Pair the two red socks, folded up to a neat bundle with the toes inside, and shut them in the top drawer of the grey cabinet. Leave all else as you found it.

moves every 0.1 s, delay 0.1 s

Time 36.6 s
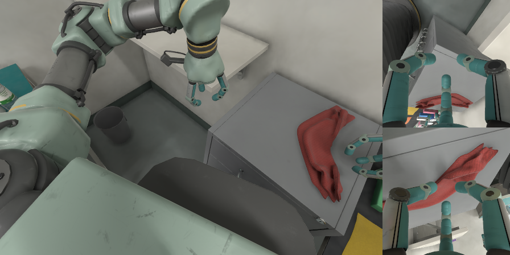C556 R614609298459590513409461487035t500474647i522512646m478513647e643559219 L509588335510599511472493596040t500528647i524486647m476486646e440552347

R525492572493515481500
R525493572494515481500
R526495572494515482500
R530500569494514482500
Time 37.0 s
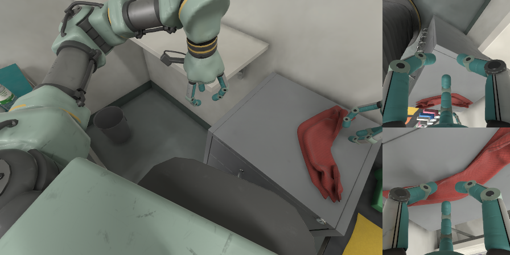C556 R622607317476597511403476502035t500474647i522512646m478513647e638555243 L509588335510599511472493596040t500528647i524486647m476486646e440552347

R533505565494514483500
R533510553495511485500
R529512540496509488500
R520509524
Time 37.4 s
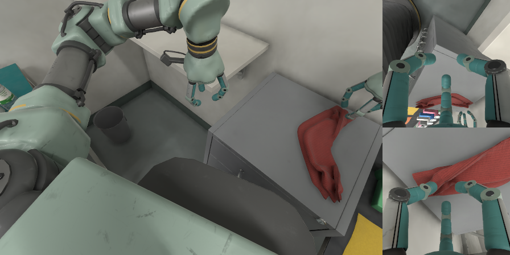C556 R633608340497600506402496520035t500474647i522512646m478513647e626551266 L509588334511599511472493596040t500528647i524486647m476486646e440552347

hold
R505502503
hold
hold
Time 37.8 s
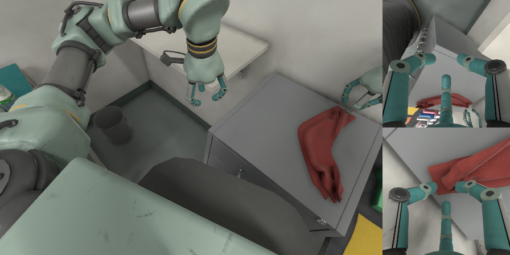C556 R638611346504600504403503524035t500474647i522512646m478513647e619551275 L509588334511599511472493596040t500528647i524486647m476486646e440552347

hold
R497506498t500504500i497498500m504498500
R495514497t500506498i493496497m508496497
R494520496t500503500i497499500m503498500
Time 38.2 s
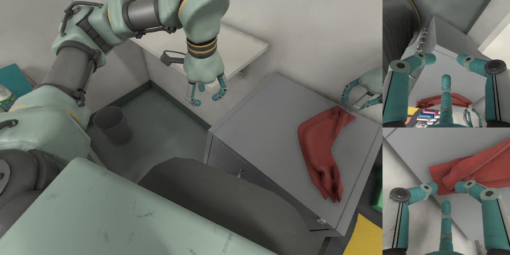C556 R638612347504600504403503524031t500477647i521512646m480512647e619551275 L509588334511599511472493596040t500528647i524486647m476486646e440552347

R494521495t500506498i493496497m508495497
R495515496t500512495i486492493m514492492
R497508497t500499501i502501501m498501501
hold
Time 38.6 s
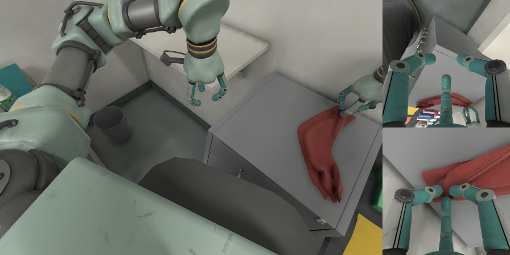C556 R637618346504600504403503524007t500487643i510506642m491505642e620555274 L509588334511599511472493596040t500528647i524486647m476486646e440552347

hold
Rt500497501
Ri501501501
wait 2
R499498498
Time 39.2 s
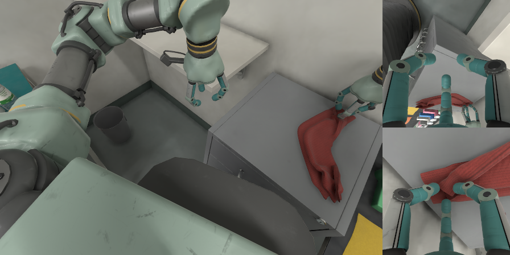C556 R637618346504600504403503524026t500479647i518511647m482510646e620556274 L509588334511599511472493596040t500528647i524486647m476486646e440552347

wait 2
R499498497t500504500i496498500m503498500
Rt500505500i496497500m504498500
R499499497t500505500i496497500m504498500
Rt500505500i495497500m504498500
Rt500505500m504498500
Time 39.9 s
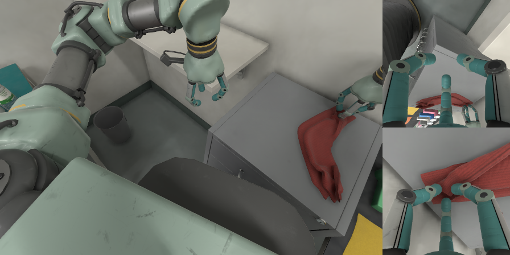C556 R637618345504600504403503524018t500483647i515508647m485509647e621556273 L509588334511599511472493596040t500528647i524486647m476486646e440552347

R498499498t500505500i495497500m504497500
Rt500505500i495497500m504497500
Rt500505500i495497500m505497500
Rt500505500i495497500m505498500
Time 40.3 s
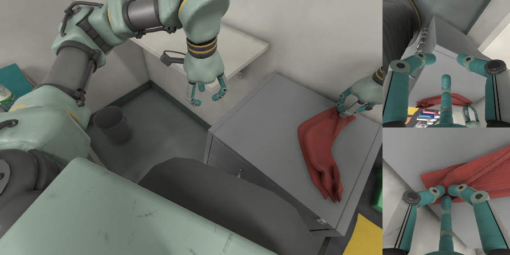C556 R637618345504600504403503524008t500489647i511506647m489506647e621556273 L509588334511599511472493596040t500528647i524486647m476486646e440552347

Rt500505500i495497500m505497500
Rt500506499i494497499m505497499
Rt500507499i493496499m506496499
R499499498m507496499
